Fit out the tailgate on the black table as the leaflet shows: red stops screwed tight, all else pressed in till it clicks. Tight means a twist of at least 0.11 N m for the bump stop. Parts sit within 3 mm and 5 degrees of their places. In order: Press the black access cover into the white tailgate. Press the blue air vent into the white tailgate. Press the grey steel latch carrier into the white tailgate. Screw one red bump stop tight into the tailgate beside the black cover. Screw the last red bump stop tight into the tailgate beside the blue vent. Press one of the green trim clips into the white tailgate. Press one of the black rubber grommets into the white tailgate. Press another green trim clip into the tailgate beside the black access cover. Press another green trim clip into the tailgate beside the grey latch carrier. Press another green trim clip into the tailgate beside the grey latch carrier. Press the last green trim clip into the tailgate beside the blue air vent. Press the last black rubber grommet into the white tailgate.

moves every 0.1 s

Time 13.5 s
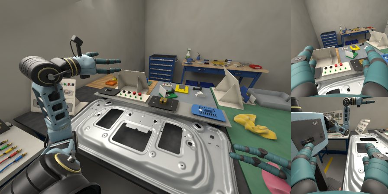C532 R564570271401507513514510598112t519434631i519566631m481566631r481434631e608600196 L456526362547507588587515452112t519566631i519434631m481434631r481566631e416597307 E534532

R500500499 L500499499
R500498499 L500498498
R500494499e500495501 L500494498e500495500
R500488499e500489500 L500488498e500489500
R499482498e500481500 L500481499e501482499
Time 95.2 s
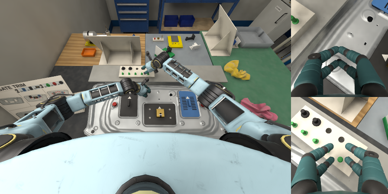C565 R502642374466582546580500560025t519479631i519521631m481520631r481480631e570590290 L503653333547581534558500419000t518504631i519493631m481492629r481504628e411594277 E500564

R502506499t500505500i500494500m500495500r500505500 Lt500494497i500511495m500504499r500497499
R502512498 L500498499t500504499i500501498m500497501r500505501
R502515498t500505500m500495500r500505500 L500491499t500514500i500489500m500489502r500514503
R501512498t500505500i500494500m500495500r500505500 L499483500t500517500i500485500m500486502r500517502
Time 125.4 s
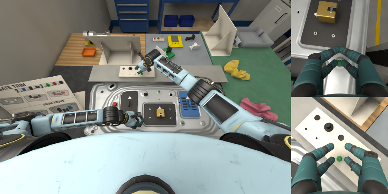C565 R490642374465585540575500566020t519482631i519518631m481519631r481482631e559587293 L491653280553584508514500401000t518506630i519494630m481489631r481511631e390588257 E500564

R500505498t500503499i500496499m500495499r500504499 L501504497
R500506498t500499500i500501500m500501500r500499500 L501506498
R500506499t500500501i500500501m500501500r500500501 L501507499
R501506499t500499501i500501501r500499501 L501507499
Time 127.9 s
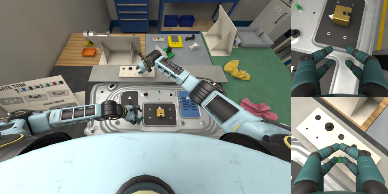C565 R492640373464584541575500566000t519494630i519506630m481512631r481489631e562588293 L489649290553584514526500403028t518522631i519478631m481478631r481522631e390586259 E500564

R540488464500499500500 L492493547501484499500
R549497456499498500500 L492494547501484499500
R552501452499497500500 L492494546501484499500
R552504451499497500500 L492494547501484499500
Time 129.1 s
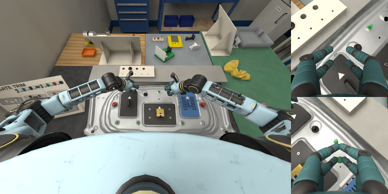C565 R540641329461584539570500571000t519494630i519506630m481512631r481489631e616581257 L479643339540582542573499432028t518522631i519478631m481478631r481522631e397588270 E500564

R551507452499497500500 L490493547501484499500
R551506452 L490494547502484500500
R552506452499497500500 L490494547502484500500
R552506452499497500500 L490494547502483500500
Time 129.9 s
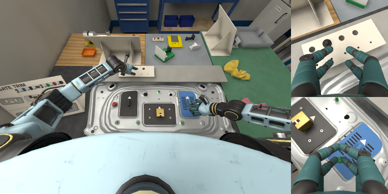C565 R573645299459584536566500575000t519494630i519506630m481512631r481489631e627541240 L473640371523581555593499462028t518522631i519478631m481478631r481522631e411589282 E500564

R533504471500499499500e488456536 L494496527501490500500
R522503478e488468538 L494497521501492500500
R514502481499498500500e490481529 L495499519501493500500
R515501481e493488516 L496498518501494500500
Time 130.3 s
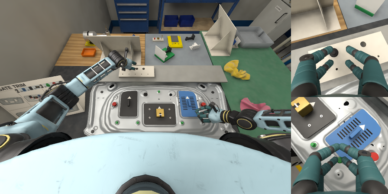C565 R583647290459584536566500575000t519494630i519506630m481512631r481489631e624529250 L471639380517580557596499472028t518522631i519478631m481478631r481522631e416588286 E500564

R519503478500498500500e495492512 L496498518501494500500
R525508474 L496500519501493500500
R524513475500498500500 L496503517501493500500
R517516483 L497507512
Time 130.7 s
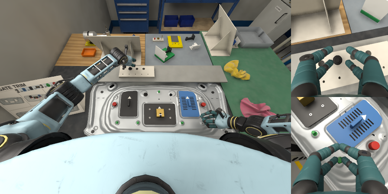C565 R591649283458584535564500577000t519494630i519506630m481512631r481489631e623528254 L470639387513580559598499480028t518522631i519478631m481478631r481522631e422587290 E500564

R508514491 L498508505
R502509496
R499503498
L498501498
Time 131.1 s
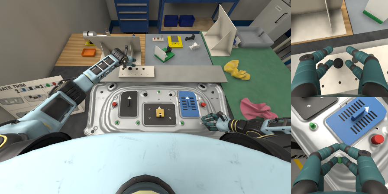C565 R593653281458584535564500577000t519494630i519506630m481512631r481489631e623531253 L469641388512580559598499481028t518522631i519478631m481478631r481522631e424587290 E500564

hold
hold
L499499499
hold
R498499499
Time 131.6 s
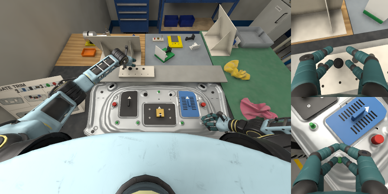C565 R593653281458584534564500577000t519494630i519506630m481512631r481489631e624531253 L469642388512580559598500481028t518522631i519478631m481478631r481522631e424587290 E500564

R497499499 L497498498
hold
hold
R498499499
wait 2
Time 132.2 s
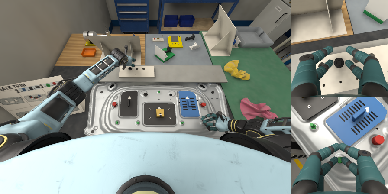C565 R593653281458584534564500577000t519494630i519506630m481512631r481489631e624531253 L469641388512580559598500481028t518522631i519478631m481478631r481522631e423587290 E500564

Lt500498500i500502500m500502500r500498500
R499500499 L499501499501500500500i500504499m500504499r500497499
R498502500 L499503499501499501500t500499500i500501500m500501500r500499500
R498504500 L499506499t500498499i500503499m500503499r500497499
R498505500 L499506499t500499500i500500501m500500501r500500501
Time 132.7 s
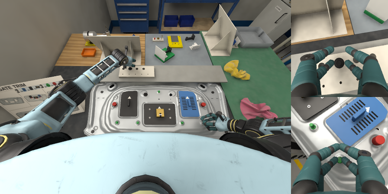C565 R592653281458584535564500577000t519494630i519506630m481512631r481489631e624532252 L469642388511579560598500482024t518520631i519480631m481480631r481521631e424587290 E500564

R499506499 L498507499t500498500i500503500m500503500r500498500
R499506499 L498507499t500495499i500507498m500507498r500493498
R499506498 L499507499t500499500i500501500m500501500r500499500
R499505499 L499507498
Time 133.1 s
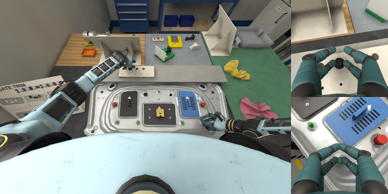C565 R592656282458584534564500577000t519494630i519506630m481512631r481489631e625535252 L469645389510579560598501482016t518517630i519484630m481484630r481517630e425588290 E500564

R499505499 L499506498i500497501
R499506499 L499505498
R499507499 L499503499
R499505499
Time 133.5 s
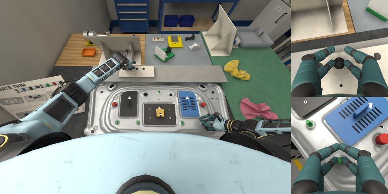C565 R592658282458584535564500577000t519494630i519506630m481511631r481489631e625537251 L469647388510579560598501482020t518518631i519482631m481482631r481518631e426588290 E500564

hold
hold
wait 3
L500500499
L501500499
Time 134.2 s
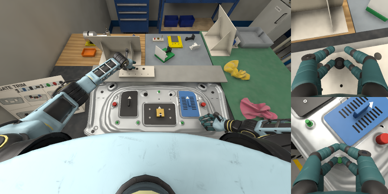C565 R593658282458584534564500577000t519494630i519506630m481511631r481490631e626537251 L469647389510579560598501482020t518518631i519482631m481482631r481518631e426588290 E500564

hold
hold
hold
R499500499t500506497i500491495m500486494r500514494 Lt500496500i500504500m500505500r500496500
R499499499t500496500i500501499m500497498r500503498 L499499500500500499500
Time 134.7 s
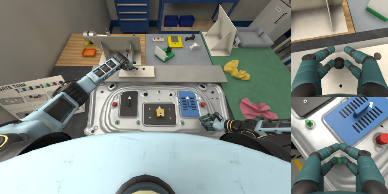C565 R593658282458584534564500577000t519494630i519506630m481511631r481489631e626537251 L469647389510579560598501482016t518516631i519483631m481484631r481517631e426588290 E500564

R499498499500500500500t500479502i500520502m500515501r500485501 Lt500496500i500505500m500505500r500496500
Rt500473502i500531502m500525500r500474500 Lt500496500i500505500m500505500r500496500
Rt500474500i500529501m500526500r500473500 Lt500496500i500504500m500500499r500501500
Rm500517499r500483499 Lt500496500i500505500m500500499r500501500
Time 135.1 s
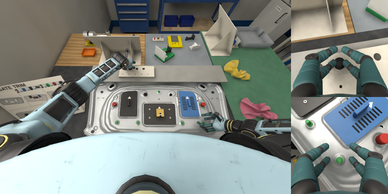C565 R592658282458584534564500577050t519466631i519533632m481534632r481466632e625537251 L469647389511579560598500482006t518511631i519489631m481486631r481516631e426588290 E500564

Ri500508499m500507499 Lt500496500i500505500
Rt500497500 Lt500496500i500505500
Lt500496500i500505500m500499500
L499498499i500502500r500499500
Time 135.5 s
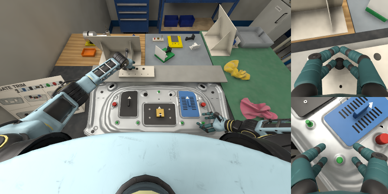C565 R592658282458584534564500577060t519462631i519538631m481538631r481462631e625537251 L469647389511579560598500482000t518507631i519493631m481485631r481516631e426588290 E500564

L499490498t500497499i500505498m500506499r500493498
L500481497500501500500t500494497i500510495m500511496r500488496
L507474493500503500500t500492496i500513493m500514495r500486495
L516472487500506500500r500487495
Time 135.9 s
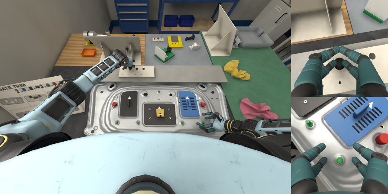C565 R592658282458584534564500577060t519462631i519538631m481538631r481462631e625537251 L470641388512579560598500481000t518506630i519495631m481487630r481513631e424587290 E500564

L532479477500510500500
L546489467500514500500i500512494
L555499461500517500500
R499498499 L558504458500518499500
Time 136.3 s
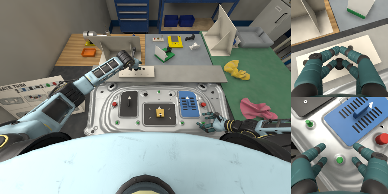C565 R592658282458584534564500577060t519462631i519538631m481538631r481462631e625537251 L485638378521579558594500466000t518506630i519495630m481487630r481513631e422588289 E500564

R499492499 L558507458500519499500
R500485499 L558508458500519499500
R504477499 L558509458499519500500e519511497
R511472499 L557509458499519500500
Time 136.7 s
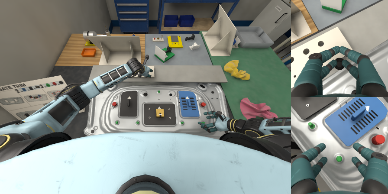C565 R593653282458584534564500577060t519462631i519538631m481538631r481462631e624532253 L505640364533579552584500446000t518506630i519495630m481487630r481513631e426591288 E500564

R520471499501500501500 L558509458500518500500
R527472499 L558510458500518499500
R531473498 L558510458500518499500
R533474498501500501500 L558509459500519499500
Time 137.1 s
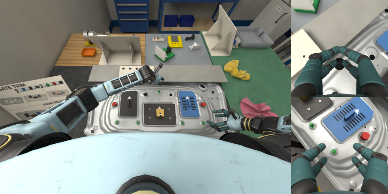C565 R602643282458584535564500577060t519462631i519538631m481538631r481462631e619522258 L526644350543579544571500430000t518506630i519495630m481487630r481513631e435594287 E500564

R533475498501500501500 L558509459500519500500
R532477499501500502500 L557509459500518500500
R528480499 L552511462500517500500
R524483498501500501500 L544513468500514500500
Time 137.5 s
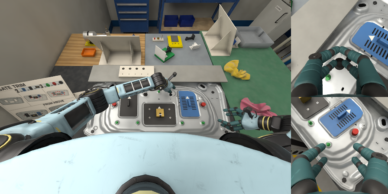C565 R613636282456583536564500577060t519462631i519538631m481538631r481462631e615517262 L545647337550579534555500417000t518506630i519495630m481487630r481513631e446594287 E500564

R517487499 L529516478500510499500
R511491498 L514516488
R505495499 L502512495
R501497499
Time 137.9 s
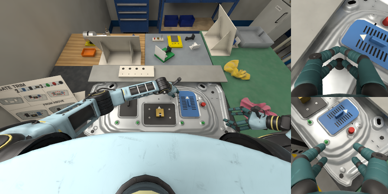C565 R617633282456582536564500577060t519462631i519538631m481538631r481462631e614516262 L550652334553579531550500413000t518506630i519495630m481487630r481513631e452595286 E500564

hold
hold
hold
hold
L500501499
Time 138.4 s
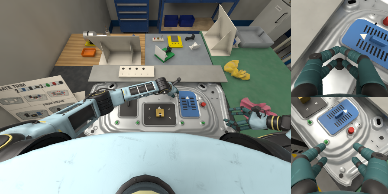C565 R617633282456582536564500577060t519462631i519538631m481538631r481462631e614516262 L550653333553579531550500413000t518506630i519495630m481487630r481513631e452595285 E500564

L500502499
L500504499
L499505499
L499506499
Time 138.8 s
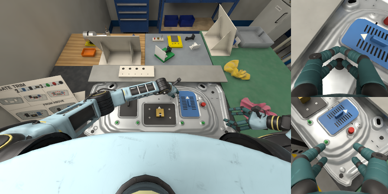C565 R617633282456582536564500577060t519462631i519538631m481538631r481462631e614516262 L551654334553579531550500413000t518506630i519495630m481487630r481513631e453595285 E500564

L499507498
L499507498
L499506499
L499506499
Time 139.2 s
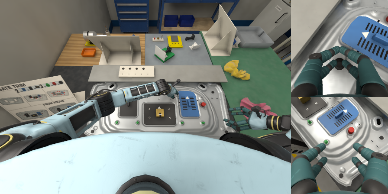C565 R617633282456582536564500577060t519462631i519538631m481538631r481462631e614516262 L551657334553579531550500413000t518506630i519495630m481487630r481513631e454595284 E500564

L499505499
L499505499
hold
hold
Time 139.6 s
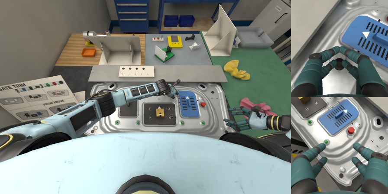C565 R617633282456582536564500577060t519462631i519538631m481538631r481462631e614516262 L551657334553579531550500413000t518506630i519495630m481487630r481513630e455595285 E500564

hold
L499501499
L499496499t500502499i500501498m500504498r500497498
L496484499t500519501i500482501m500488501r500513501
L489471499500500500500t500526501i500469501m500477501r500524501e483498505
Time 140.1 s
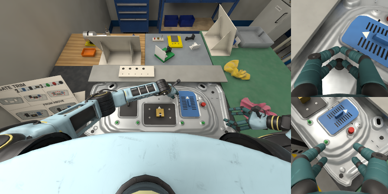C565 R617633282456582536564500577060t519462631i519538631m481538631r481462631e614516262 L551656334553579531550500413003t518511630i519492630m481485631r481515630e454595285 E500564

L472462499500500501500t500527501i500470501m500476501r500524501
L454462499499500502500m500483500r500516500
L440464499m500492499
L435467500498500502500
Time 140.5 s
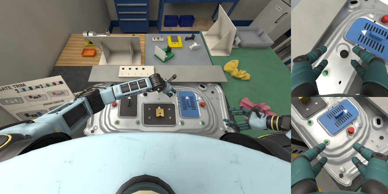C565 R617633282456582536564500577060t519462631i519538631m481538631r481462631e614516262 L539644333552580530550500414057t518537631i519463631m481463631r481537631e439594287 E500564

L434469500498500502500
L438472500
L450477500498500502500
L464483500
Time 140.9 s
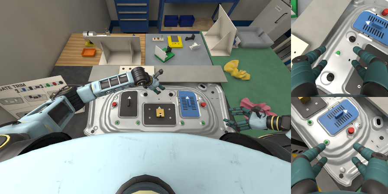C565 R617633282456582536564500577060t519462631i519538631m481538631r481462631e615516262 L519635333550581529551500414059t518538631i519462631m481462631r481538631e421590286 E500564

L480490500
hold
hold
hold
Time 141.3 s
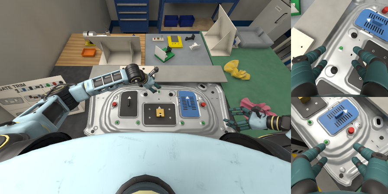C565 R617633282456582536564500577060t519462631i519538631m481538631r481462631e614516262 L514632334550582528550500414059t518538631i519462631m481462631r481538631e417589286 E500564

hold
hold
hold
L498499498
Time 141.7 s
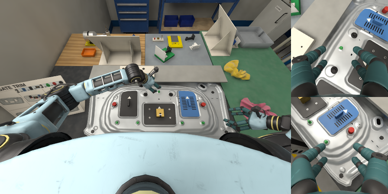C565 R617633282456582536564500577060t519462631i519538631m481538631r481462631e614516262 L514633334550582528550499414059t518538631i519462631m481462631r481538631e417589286 E500564

hold
hold
L498500499
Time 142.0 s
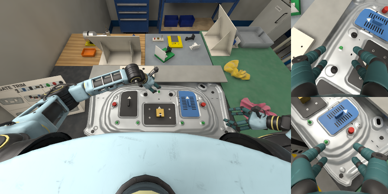C565 R617633282456582536564500577060t519462631i519538631m481538631r481462631e614516262 L514632333550582528550500414059t518538631i519462631m481462631r481538631e416589286 E500564

hold
hold
hold
hold
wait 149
done
